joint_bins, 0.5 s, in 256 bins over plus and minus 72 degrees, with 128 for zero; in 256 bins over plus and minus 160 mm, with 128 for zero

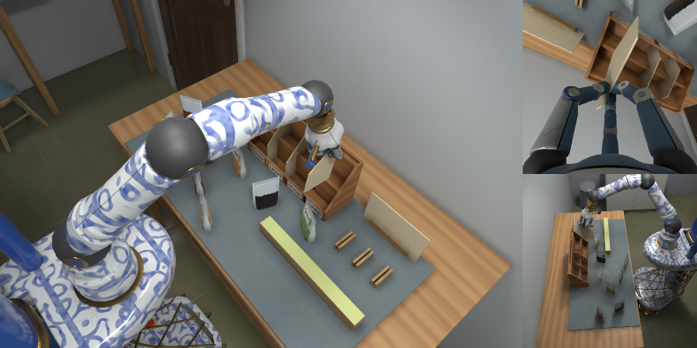R joints 43 38 41 82 -26 49 -81, 648 -144 296, 36 1 -93, 12 99 5, 0, tips 0 -9 146, 5 4 146, -5 4 146. Torso joints 565. Base. Camera 65 -529 1078, 41 45 -79, 74 -67 0

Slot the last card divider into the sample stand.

113 127 118 146 115 106 145 48 128 128 128 128 128 128 128 128 128 128 128 128 128
